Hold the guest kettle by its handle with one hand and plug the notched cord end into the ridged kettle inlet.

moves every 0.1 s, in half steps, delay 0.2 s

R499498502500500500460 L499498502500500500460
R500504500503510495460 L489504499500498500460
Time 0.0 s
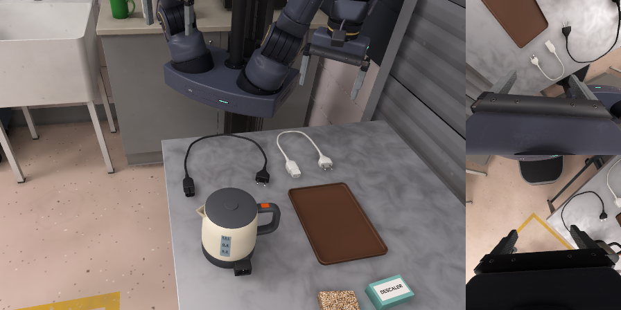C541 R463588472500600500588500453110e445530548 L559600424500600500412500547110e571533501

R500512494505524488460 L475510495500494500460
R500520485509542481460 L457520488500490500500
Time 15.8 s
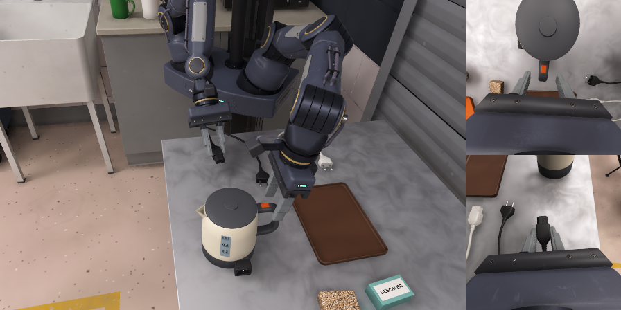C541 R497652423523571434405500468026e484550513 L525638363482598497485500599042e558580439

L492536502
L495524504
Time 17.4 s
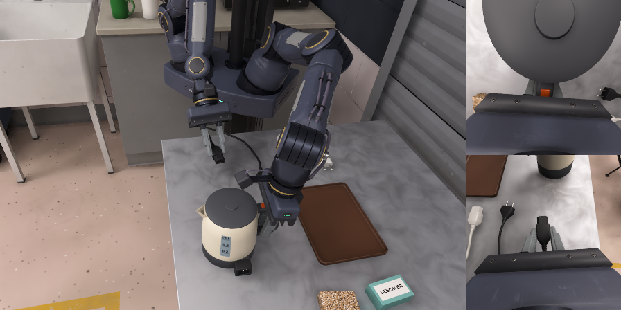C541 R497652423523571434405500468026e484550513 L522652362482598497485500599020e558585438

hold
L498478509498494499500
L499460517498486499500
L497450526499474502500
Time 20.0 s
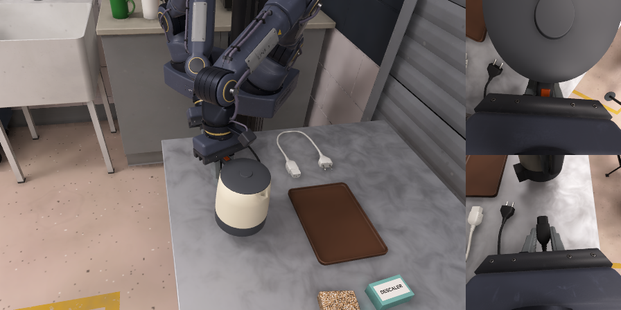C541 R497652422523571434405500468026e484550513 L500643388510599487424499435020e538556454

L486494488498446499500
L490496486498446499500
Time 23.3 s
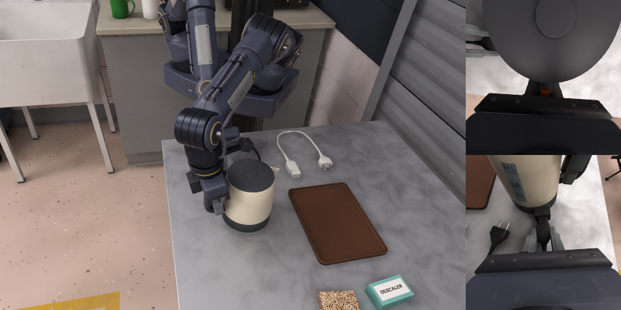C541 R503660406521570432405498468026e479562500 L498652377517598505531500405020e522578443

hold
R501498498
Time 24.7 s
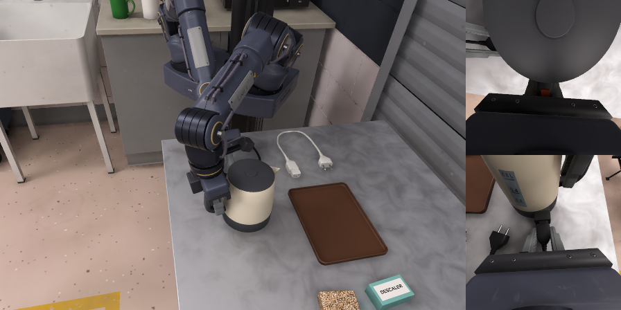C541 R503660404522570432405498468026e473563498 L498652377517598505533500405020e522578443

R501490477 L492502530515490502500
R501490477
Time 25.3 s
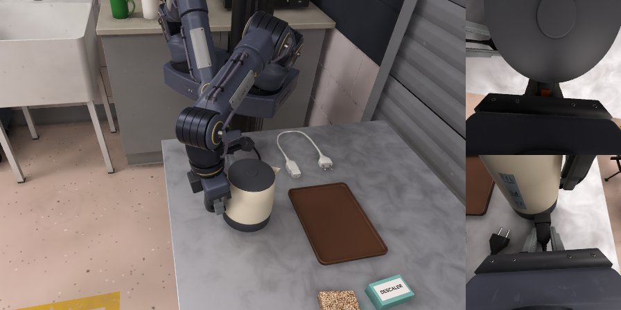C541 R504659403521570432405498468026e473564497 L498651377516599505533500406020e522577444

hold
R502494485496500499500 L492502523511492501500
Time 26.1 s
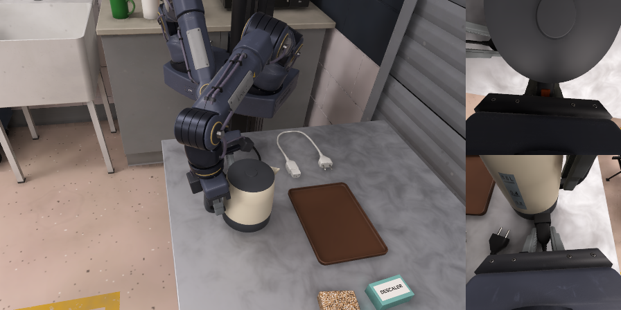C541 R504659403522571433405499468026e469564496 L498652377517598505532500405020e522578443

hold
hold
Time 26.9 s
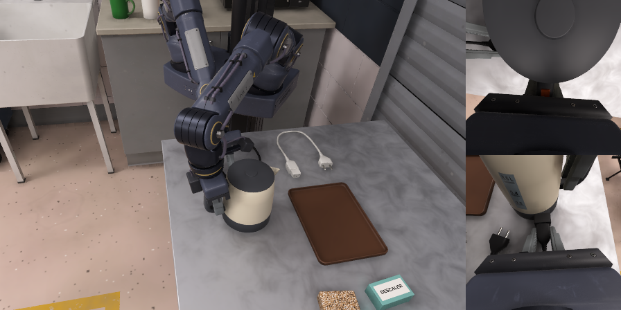C541 R504659403521571433405498468026e468564496 L498652377517598505531500405020e522578443

R501498502
hold
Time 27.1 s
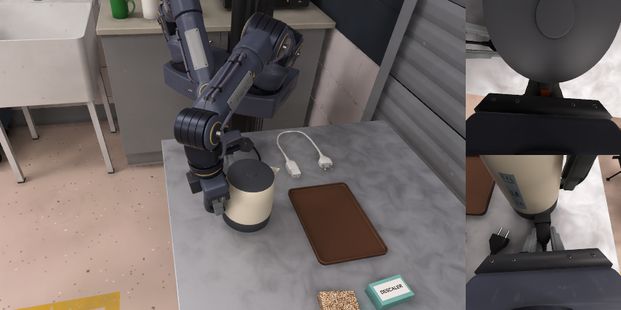C541 R504659403522570432405498468028e469564496 L498652377517598505532499405020e522578443

L499500504500500500500
hold
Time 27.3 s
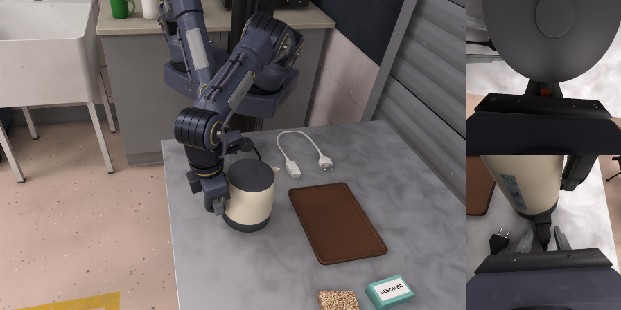C541 R504660403522570432405498467046e469564496 L498652377517598505532500405020e522578443

hold
hold
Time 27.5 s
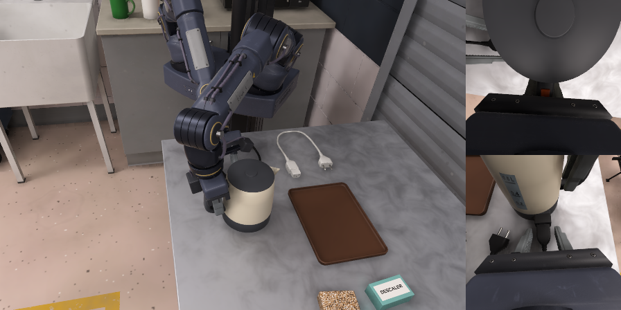C541 R504659403522570432405498467046e469564496 L498652377517598505531500405020e522578443

R495480512
R489460520
R476442524
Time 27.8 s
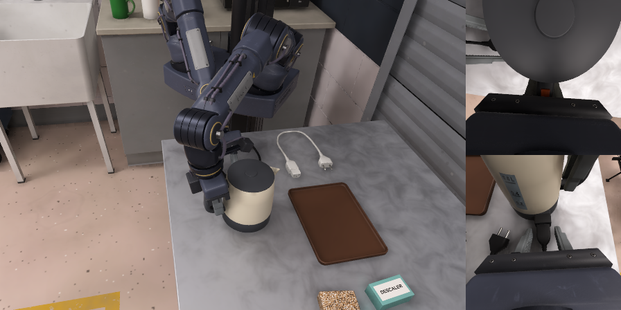C541 R504659403522570432405498467046e468563496 L498652377517598505531500405020e522578443

R462436526 L499496504498500501500
R446438521 L496478501498504501500
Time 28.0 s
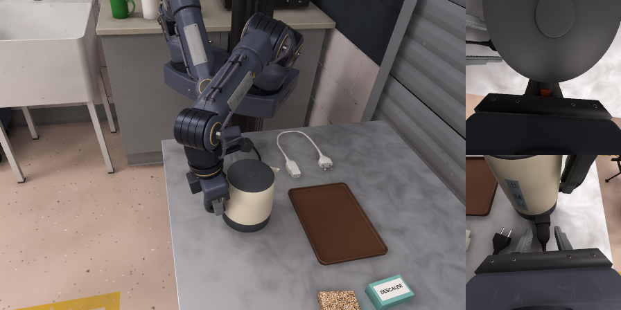C541 R502654405522570432405498467046e462559499 L498652377517598505531500405020e522578443

R437444513 L493458498500510500500
R428446509 L488450495499518498500
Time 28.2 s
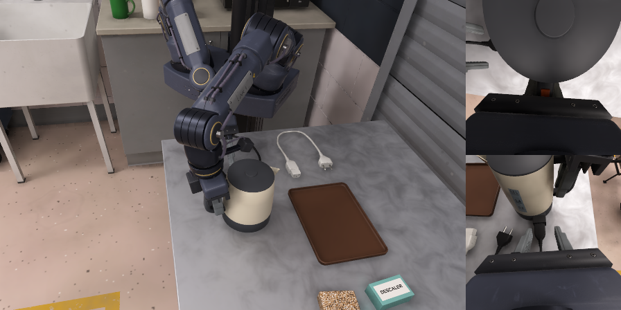C541 R498647407522570432405498468046e453556502 L498652377517598505531500405020e522577444

R429450507 L484462494499524498500
R437460504 L483476491499532498500
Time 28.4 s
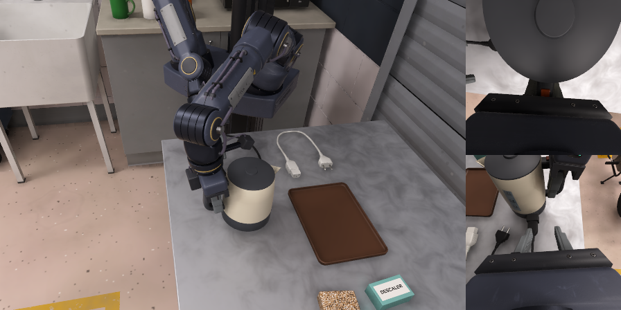C541 R491641408522570432405498468046e443554504 L497647376517599504526500403020e521577444

R453470504 L482490489501536498500
R466476504 L484494490501532498500
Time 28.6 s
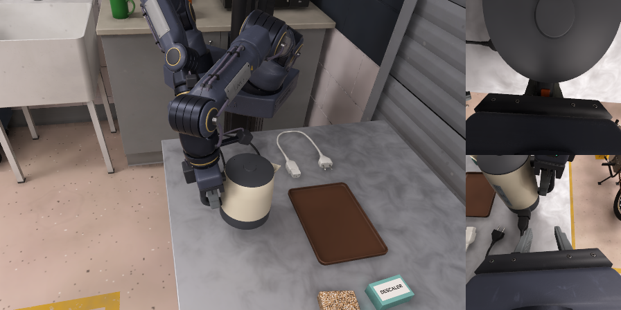C541 R483636408522570432405498468046e434554507 L495644375517599502516499401020e520578444

R476482503 L489498493499526498500
R486490502 L493510496499520498500
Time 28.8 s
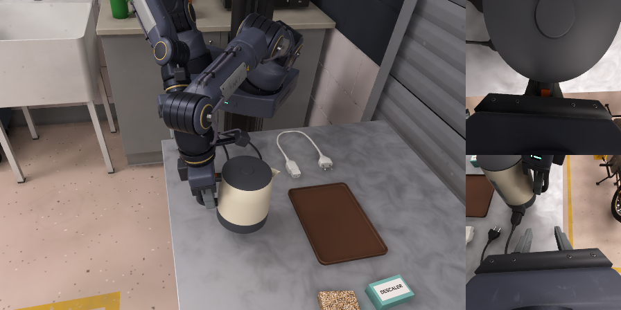C541 R478633409522570432406498467046e430555509 L493643373517598500502500400020e518581443

L496526499499514498500
L498532501499508498500
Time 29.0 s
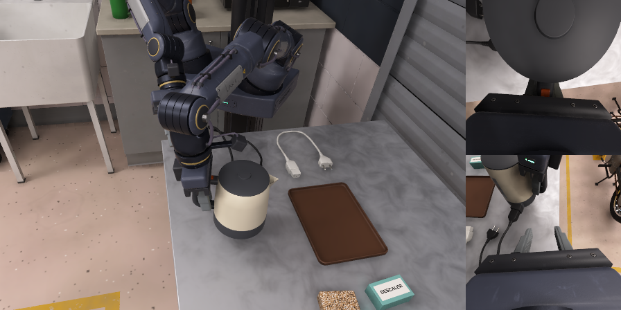C541 R476632409522570432406498467046e428555510 L492644372517598498493499400020e517582443

L501528502
R501500504 L501520502499502498500
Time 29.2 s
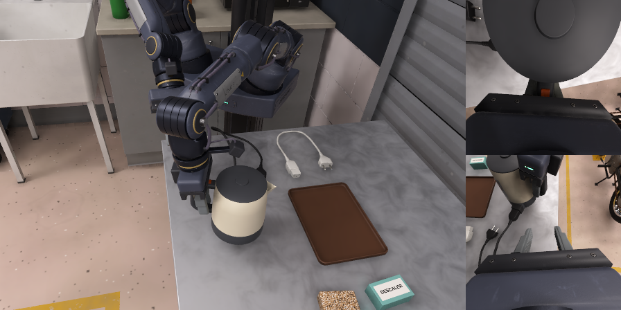C541 R476631408522570432406498467046e428555510 L491647372517598498488500401020e517583443

L501510504
L501502504
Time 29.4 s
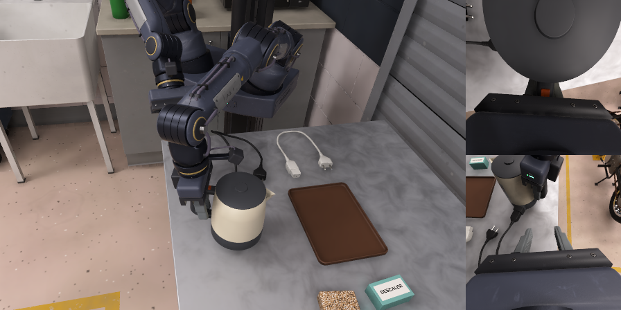C541 R476631408522570432405498467046e428555510 L491651371517598498488500401020e517585442

hold
hold
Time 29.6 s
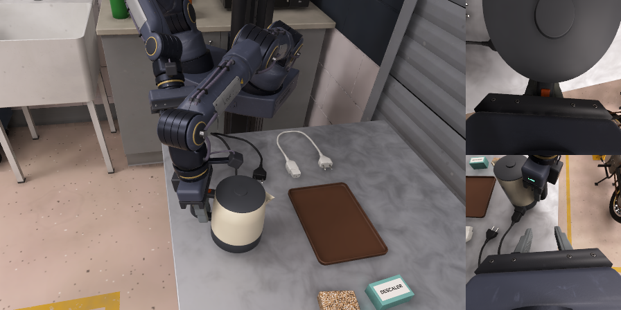C541 R476632409522570432405498467046e428555510 L491652371518598497487500401020e517585442

hold
hold
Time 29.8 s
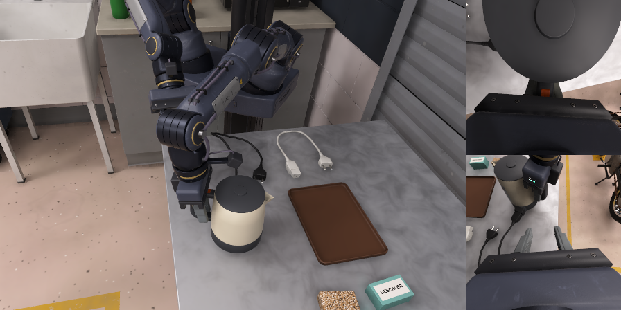C541 R476632409522570432405498467046e428555510 L491652371518598498487500401020e516585442

R502498501
hold
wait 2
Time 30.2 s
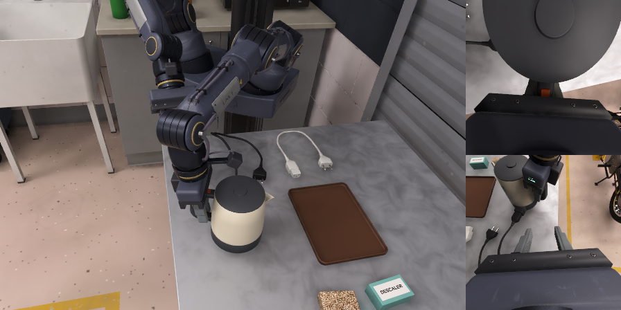C541 R476632408522570432405498467046e428555509 L491652371518598497487500401020e516585442

L501496504499500498500
hold
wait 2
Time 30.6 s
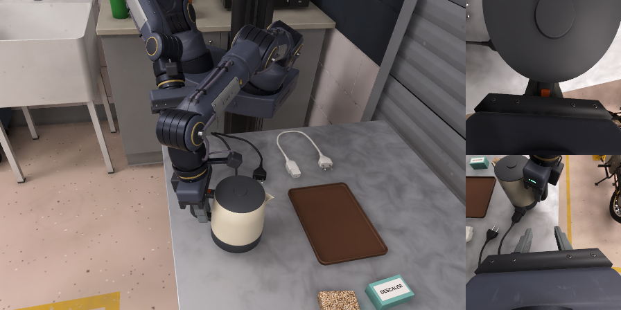C541 R476632408522570432405498467046e428555509 L491652371518598498487500401020e516585442

hold
hold
hold
hold
L501498504500500500524
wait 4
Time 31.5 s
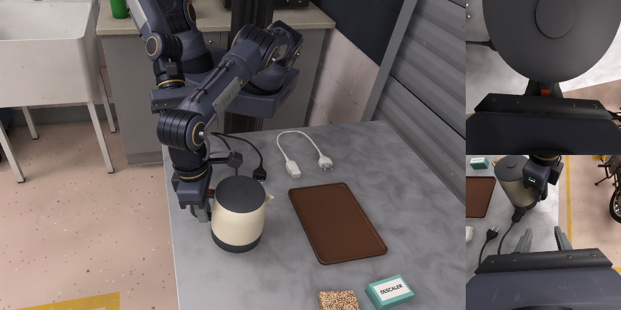C541 R476631408522570432405498467046e428555509 L491652371518598498487500401026e517585442

hold
hold
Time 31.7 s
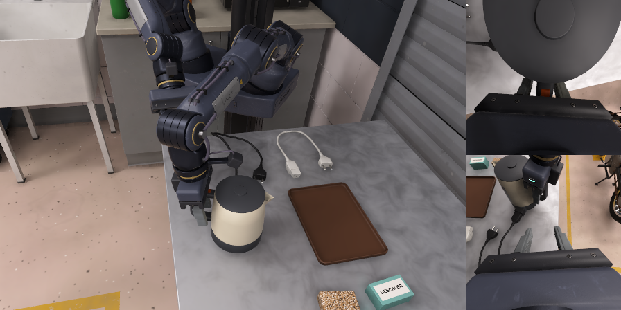C541 R476632408522570432405498467046e428555509 L491652371518598498487500401044e517585442

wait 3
L501498502498500501500
L501498502499500502500
hold
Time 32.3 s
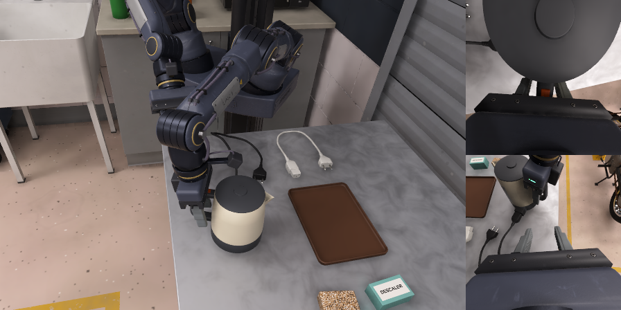C541 R476632408522570432405498467046e428555509 L491652371518598498487500401044e517585442

hold
L499496504
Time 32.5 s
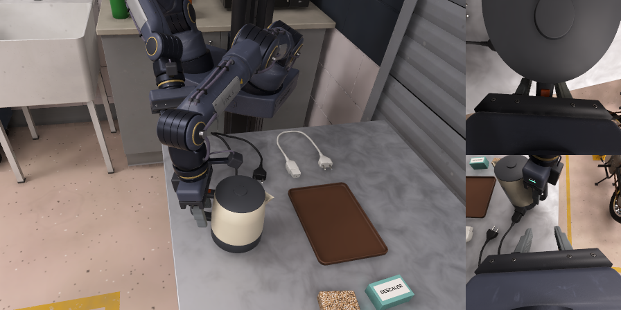C541 R476632408522570432405498467046e428555509 L491652371517598497487499401044e517584442

L497478505498500501500
L493454504496500501500
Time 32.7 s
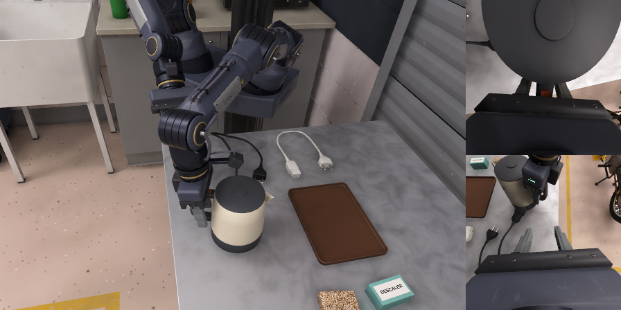C541 R476632408522570432405498467046e428555509 L491652371517599497487500401044e517584442

L489426503492500502500
L484408503490502503500
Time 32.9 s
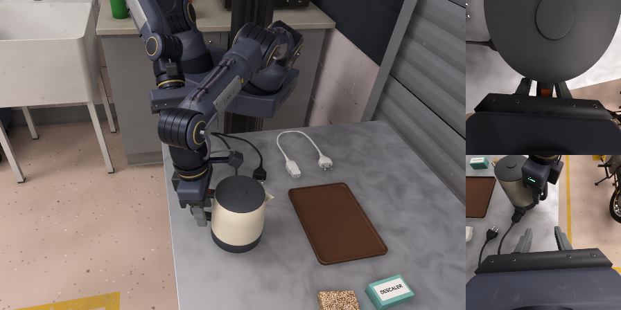C541 R476632408522570432405498467046e428555509 L491649371517599496487499401044e517582443

L485400505489502505500
L486402502487502506500
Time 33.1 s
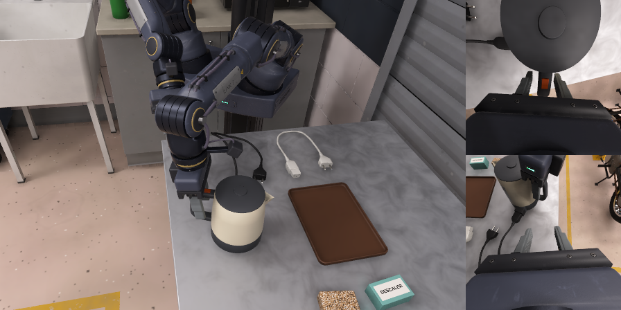C541 R476632408522570432405498467046e428555509 L489640371516599493487495401044e517578445

L489414503489502505500
L490432503490502503500
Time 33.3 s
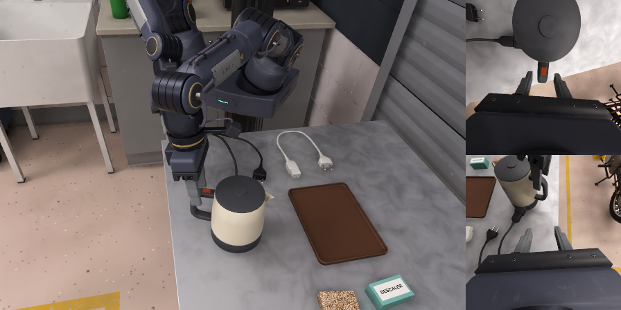C541 R476632408522570432405498467046e428555509 L487630371513598489486491401044e517573448

L492452502492502502500
L494466502492502502500
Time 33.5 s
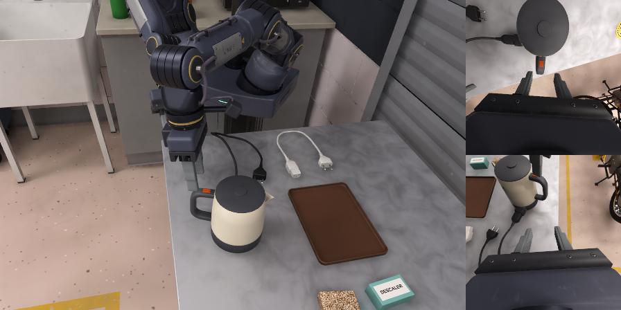C541 R476631408522570432405498467046e428555509 L486621371512598485485487402044e517571449

L499482502
hold
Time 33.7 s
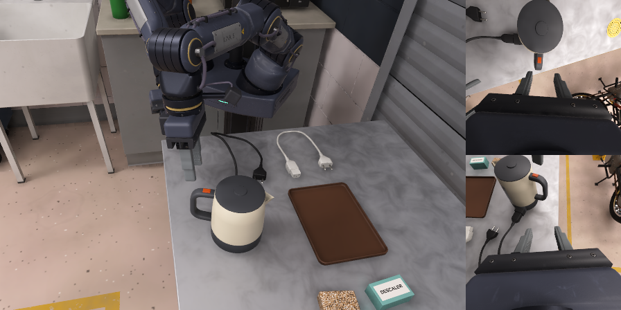C541 R476632408522570432405498467046e428555509 L485616371511598482485484402044e517569450

L501498504
hold
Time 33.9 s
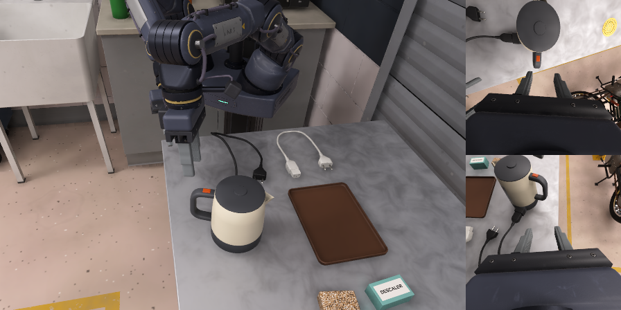C541 R476632408522570432405498467046e428555509 L485615371510598481485483403044e517568450

hold
hold
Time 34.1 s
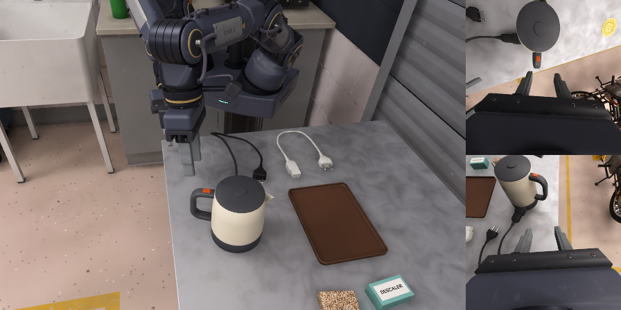C541 R476632408522570432405498467046e428555509 L485615371510598481485483403044e517568450

hold
hold
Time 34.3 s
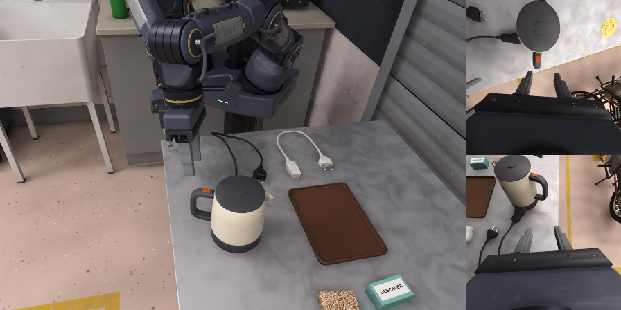C541 R476632408522570432405498467046e428555509 L485615371510598481485483403044e517568451

hold
hold
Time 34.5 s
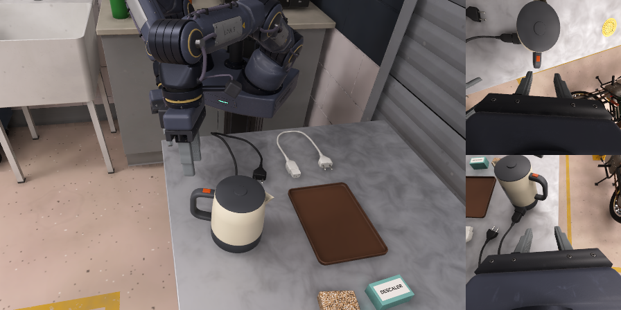C541 R476632408522570432405498467046e428555509 L485615371510598481485483403044e517568450

hold
hold
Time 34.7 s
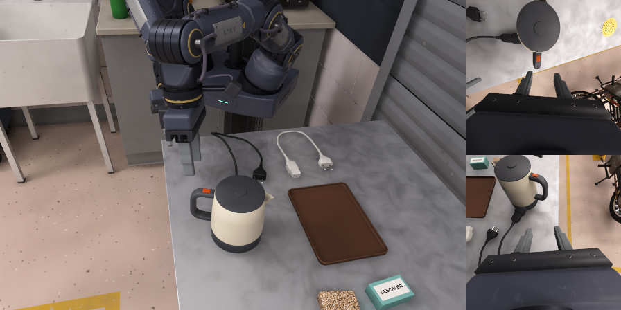C541 R476632408522570432405498467046e428555509 L485615371510598481485483403044e517568450

done
